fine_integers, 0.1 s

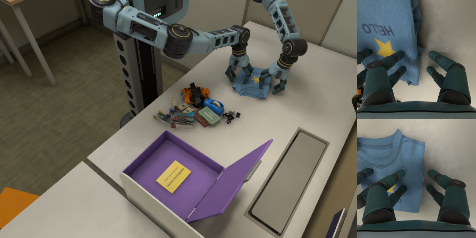R 400 199 771, 17 7 -98, -91 -37 -19, 43, tips 19 -30 131, 19 30 131, -19 30 131, -19 -29 131. L 527 251 771, -18 -7 -98, 91 37 -19, 46, tips 19 31 131, 19 -31 131, -19 -30 131, -19 31 131. Base. Camera 868 -633 1563, -47 44 -77, 69 73 0
40000,19853,77147,-24707,16648,-1555,4307,1866,-2965,13135,1857,2962,13108,-1857,2958,13102,-1857,-2940,13106,52701,25119,77052,-16914,-25064,2329,4602,1870,3121,13082,1857,-3101,13108,-1857,-3041,13070,-1857,3062,13075,0,0,0

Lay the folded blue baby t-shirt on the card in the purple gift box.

40087,20012,76785,-24680,16623,-1627,3607,1866,-2515,13035,1857,2312,13008,-1857,2308,13002,-1857,-2290,13006,52482,25123,76689,-16906,-25036,2477,3896,1869,2668,13031,1857,-2351,13008,-1857,-2391,12970,-1857,2409,12974,1,-17,-2
